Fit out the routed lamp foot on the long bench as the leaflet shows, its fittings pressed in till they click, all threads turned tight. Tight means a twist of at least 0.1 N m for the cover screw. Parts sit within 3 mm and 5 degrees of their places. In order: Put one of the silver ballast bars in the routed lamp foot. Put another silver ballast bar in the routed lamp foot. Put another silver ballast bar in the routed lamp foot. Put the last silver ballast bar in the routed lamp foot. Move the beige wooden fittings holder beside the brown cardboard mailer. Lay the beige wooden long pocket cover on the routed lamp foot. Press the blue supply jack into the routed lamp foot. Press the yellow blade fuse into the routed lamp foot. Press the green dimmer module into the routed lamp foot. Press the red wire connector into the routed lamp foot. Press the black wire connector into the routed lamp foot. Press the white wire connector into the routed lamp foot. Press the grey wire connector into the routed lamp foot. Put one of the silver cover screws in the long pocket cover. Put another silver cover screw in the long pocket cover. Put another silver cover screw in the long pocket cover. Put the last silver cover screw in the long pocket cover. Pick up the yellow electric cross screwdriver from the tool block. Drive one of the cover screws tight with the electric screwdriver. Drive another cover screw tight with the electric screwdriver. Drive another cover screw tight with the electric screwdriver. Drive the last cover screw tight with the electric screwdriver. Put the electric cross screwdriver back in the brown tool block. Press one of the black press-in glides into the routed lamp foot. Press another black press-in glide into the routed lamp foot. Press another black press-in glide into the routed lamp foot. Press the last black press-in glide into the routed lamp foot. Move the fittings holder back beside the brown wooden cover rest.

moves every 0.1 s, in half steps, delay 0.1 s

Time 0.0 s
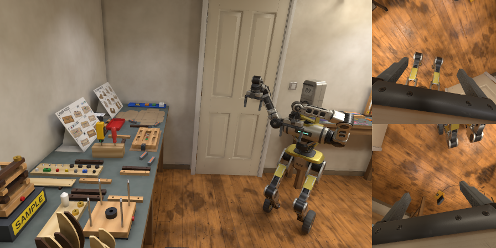C521 R633620668500600500574500433110e667595725 L678646591500600500426500567110e746605573

hold
R500498500 L500498500
R500490500e500490500 L500490500e500490500
R500480500e500480500 L500480500e500480500
R500470500e500470500 L500470500e500470500
R500464500e500464500 L500464500e500464500
R500456500e501458497 L500456500e500458500
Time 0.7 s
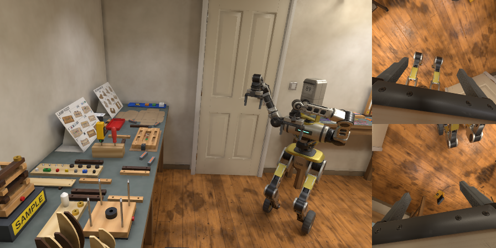C521 R633616668500600500574500433110e667591725 L678642591500600500426500567110e746601573

R500448500e501456494 L500448500e499456503
R500452500e501458497 L500452500e499458503
R500458500e500460500 L500458500e500460500
R500462500e500460500 L500462500e500460500
R500462500e498460501 L500462500e500460500
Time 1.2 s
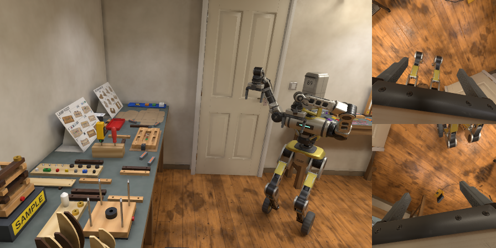C521 R633603668500600500574500433110e667577724 L678628591500600500426500567110e746587574

R500460500e500460500 L500460500e500460500
R500462500e500460500 L500462500e500460500
R500460500e500460500 L500460500e500460500
R500460500e500460500 L500460500e500460500
R500462500e500460500 L500462500e499460498
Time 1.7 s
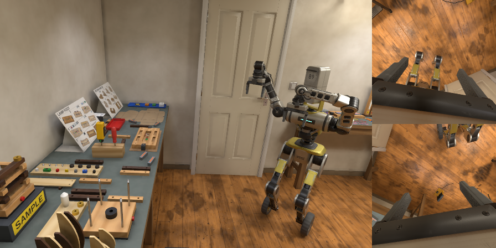C521 R633592668500600500574500433110e667566724 L678617591500600500426500567110e746576574

R500460500e500460500 L500460500e500460500
R500460500e500460500 L500460500e500460500
R500462500e500460500 L500462500e500460500
R500460500e500460500 L500462500e500460500
R500458500e500460500 L500458500e500460500
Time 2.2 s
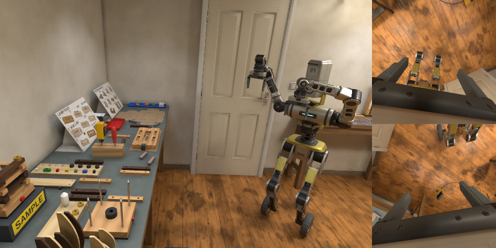C521 R633581668500600500574500433110e667555724 L678607591500600500426500567110e746565574

R500458500e500460500 L500458500e500460500
R500460500e500460500 L500460500e500460500
R500464500e498460501 L500464500e499460498
R500460500e500458500 L500460500e500458500
R500458500e500458500 L500458500e500458500
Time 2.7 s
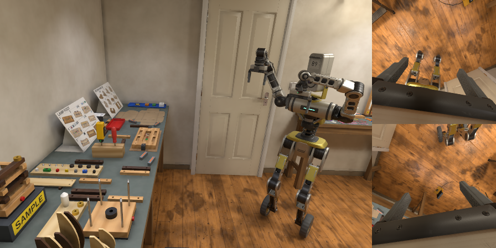C521 R633570668500600500574500433110e667544724 L678596591500600500426500567110e746554574

R500460500e500458500 L500458500e500458500
R500462500e499460503 L500462500e499460498
R500468500e499462506 L500468500e501462497
R500476500e499468506 L500478500e501468497
R500486500e499482503 L500488500e501482497
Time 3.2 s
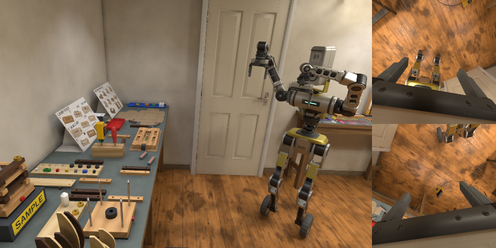C521 R633560668500600500574500433110e667534725 L678586591500600500426500567110e746544573

hold
hold
hold
R498500501500502500500 L500496500
R496504505497506499500
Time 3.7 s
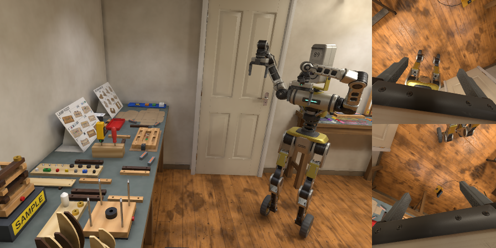C521 R633559668500600500574500432110e667533725 L678585591500600500426500567110e746543573

R489508513494514499500
R482514520492522498500
R476522526491530496500
R473530533490536495500 L500500500
R470540535487542494500e489540544
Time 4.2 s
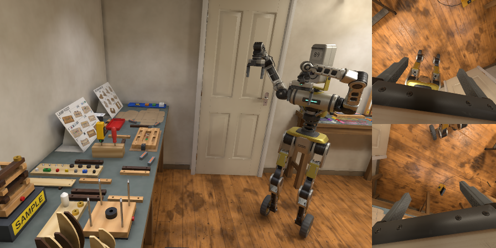C521 R628564674502600492556492418110e666538732 L678585591500600500426500567110e746543573

R466550537487548489500e484548547
R466560537487554487500e484554547
R467570534488556484500e483560545
R471578529491556482500e481564542
R475586525495556480500e481566538
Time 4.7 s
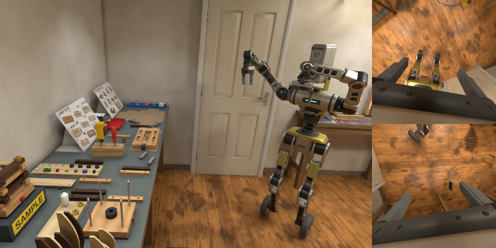C521 R620579683507598479514478403110e663550742 L678585591500600500426500567110e746543573

R483592518498554478500e479570531
R489598509503552477500e477572524
R494600499505548478500e474570516
R500600488508546479500e472568508
R507598477511542479500e469566500
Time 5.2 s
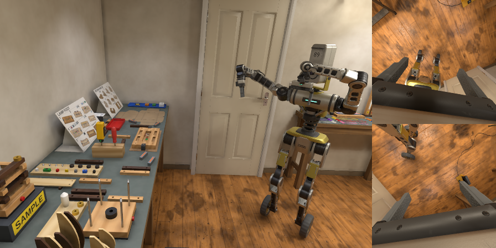C521 R617608685516595475459483410110e655573750 L678585591500600500426500567110e746543573

R516596465514538480500e463566490
R521590454516536483500e462562484
R527582448516532488500e463552478
R531572443515528491500e460546473
R534564441516526495500e459538464
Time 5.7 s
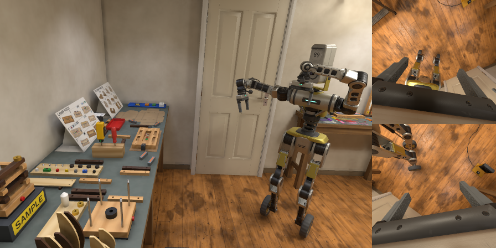C521 R622630674523596481434501425110e647586747 L678585591500600500426500567110e746544573

R536556440516522500500
R538550444515520502500
R536540448514518503500e466516455 Le500500500
R533532454513518506500e467508457
R531528455513518511500e466500453
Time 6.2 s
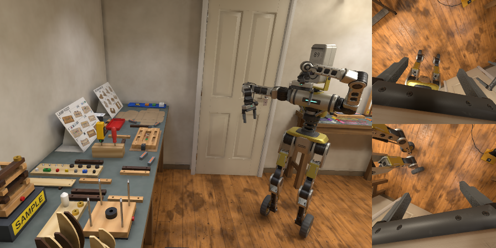C521 R631643659519598490421509440110e637594736 L678585591500600500426500567110e746543573

R531526462512514512500e474494457 Le502496499
R524520471507512512500e480490463 Le503498501
R521514478507512512500e483488468 Le502500503
R517512482505510511500e488486470
R513508487505508511500e489488478
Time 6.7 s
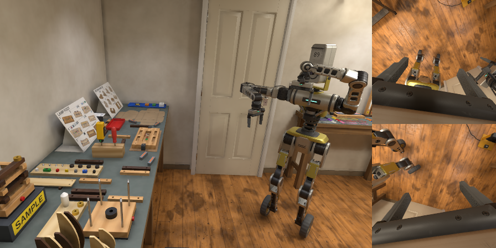C521 R639649650506600498412504452110e630591723 L678585591500600500426500567110e747543573

R511506491504506510500e492490479
R507506493502506508500e493492485
R504504495e496496490
R502502496501502502500e497498495
Re499498494
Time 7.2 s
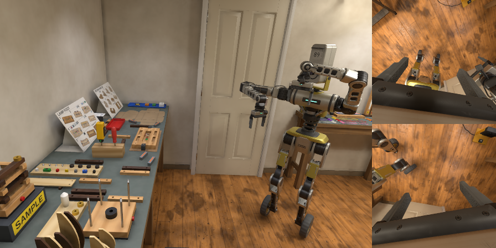C521 R641650648500600500410500456110e628590719 L678585591500600500426500567110e747543573

hold
hold
hold
B501500499
B505500494
B511500486
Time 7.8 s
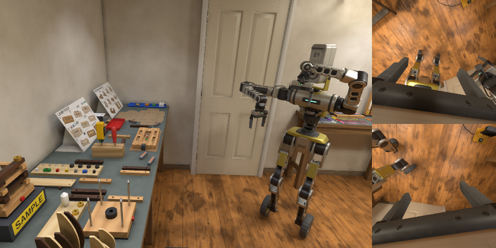C521 R640650648500600500410500457110e628590719 L677585591500600500427500568110e745543573

B518500477
R498500501 B525499469
B531499462
B536499456
L498500501 B541498449
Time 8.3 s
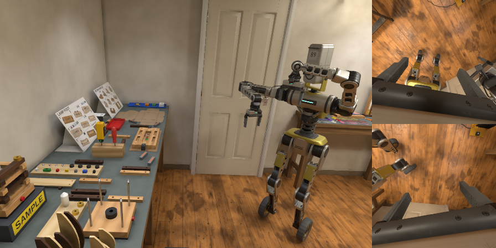C521 R631650651500600500406500466110e626590723 L661585590500600500434500575110e730543566

L498500501 B546497442
R498502501 B550497437
B554497432
B558496427
L498502501 B561496424
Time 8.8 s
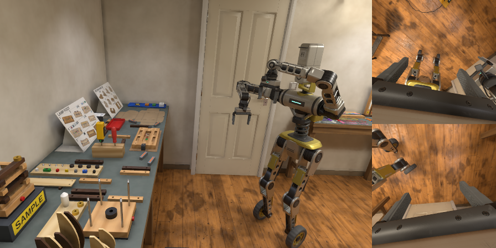C521 R609650663500600500400500492110e623590733 L622585595500600500456500590110e680543554

R499502503 B563495421
B564495419
B566495417
B566495416
B566495416
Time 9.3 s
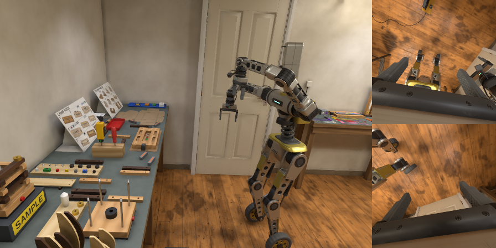C521 R587650683500600500403500522110e623590746 L580585615500600500485500599110e622543558

B566495418
L501498502 B565495420
B562495422
B559496425
B556496428
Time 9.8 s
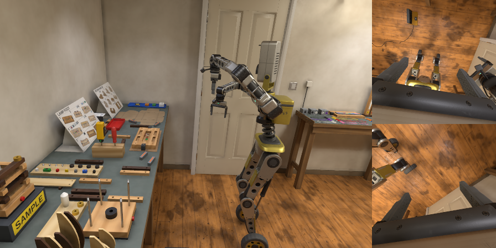C521 R574650705500600500412500548110e625590755 L548585642500600500512500599110e579543573

B553497433
B549497439
R500500500 B545498445
B539498450
L502500499 B534499457
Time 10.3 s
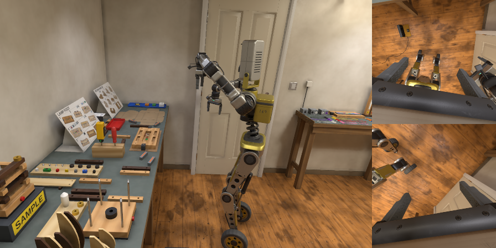C521 R568650729500600500427500568110e630590765 L527585674500600500537500593110e535543603

B528499465
R499498498 B522499472
B516500480
B510500488
L500500496 B505500496
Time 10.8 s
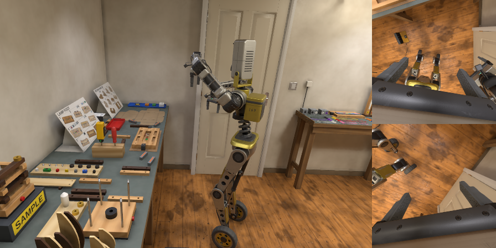C521 R567650738500600500434500575110e632590768 L521585687500600500546500589110e523543616

B507500507
R500500500 B517500519
B530501531
B542502542
R494502499 B551502552
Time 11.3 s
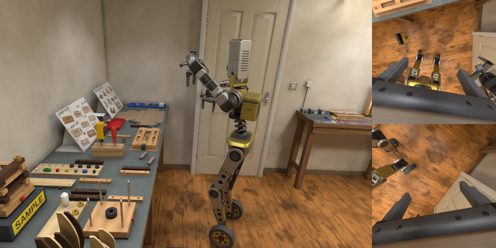C521 R549650739500600500428500569110e611590775 L507585684500600500538500593110e514543613

L496500498 B558503559
R497500499 B562504564
B565504566
B565504567
B562504564
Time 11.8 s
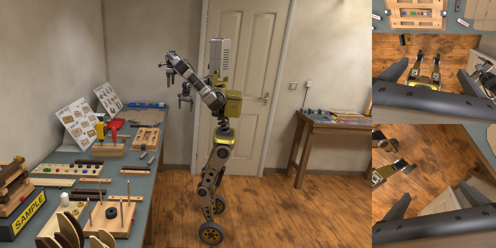C521 R495650733500600500413500550110e547589782 L468585670500600500515500599110e492543603

B557503559
B550502552
B542502544
B531502533
B519501521
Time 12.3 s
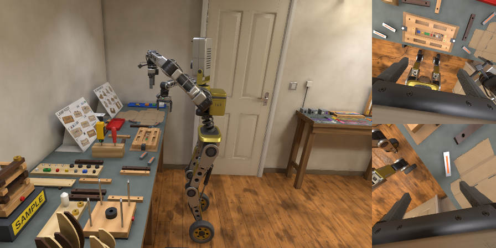C521 R458650720500600500406500534110e504589779 L442585654500600500497500600110e478543593

R506498501 L506498501 B508500508
hold
R502500503 L503498505
hold
hold
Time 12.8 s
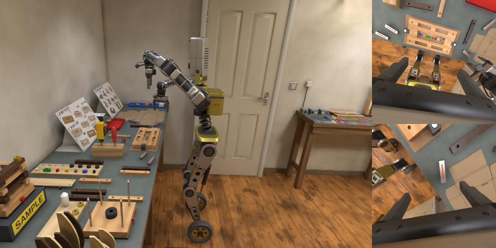C521 R454650718500600500405500532110e495590777 L439585651500600500495500600110e476543590

hold
hold
L503516482500510500476
L507534461500522500460
L510552440500532500461
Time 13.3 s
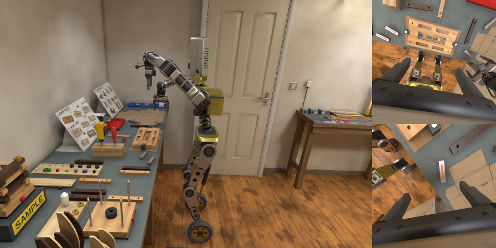C521 R453650718500600500405500532110e495590777 L440588648500600500503500600071e475545585

L513564429500540500467
L514570423500544500500e506536414
L513570422500544500500e511538418
L515570421499544498500e513542422
L515570421499544498500e517546424
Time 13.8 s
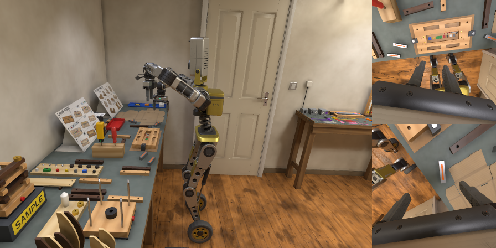C521 R453650718500600500405500532110e495590777 L443607627500600500541500591038e477555563

L513570422500544500500
L514570423500544500500
L514568423500546500500
L513568422500546500500
L513570422498544501500e543546443
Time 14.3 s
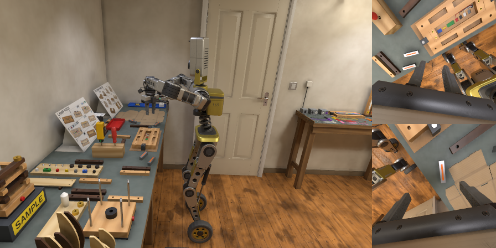C521 R453650718500600500405500532110e495590777 L447626606500600501575499566038e485569544

L513570422497544499500e548542447
L514570423499544498500e549544454
L516570422500544500500
L515570421500544500500
L513570422498544501500
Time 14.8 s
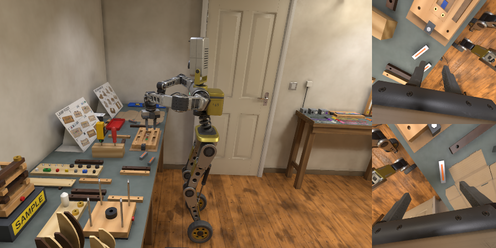C521 R453650718500600500405500532110e495590777 L451643587500600501594500534038e496579533

L512570424498546501500
L513572426500546500500
L513576429500544500500
L511576434498542501500
L508566453498536501500
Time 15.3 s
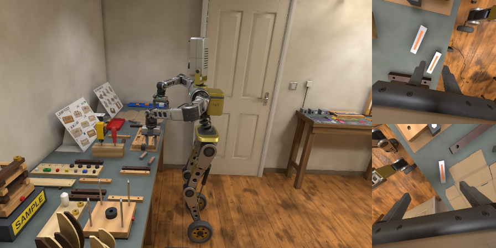C521 R453650718500600500405500532110e495590777 L454663567500600500600500494038e510590526

L504550472500526500500
L502528487500514500500
hold
hold
hold
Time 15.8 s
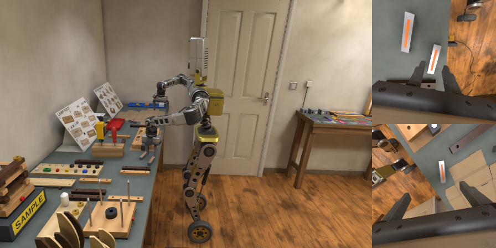C521 R453650718500600500405500532110e494590777 L455672561500600500597500478038e513593526

hold
L499522503e489498505
L499542503500502500500e480502505
L500542500e482506504
L500532500e488504503
L500520500
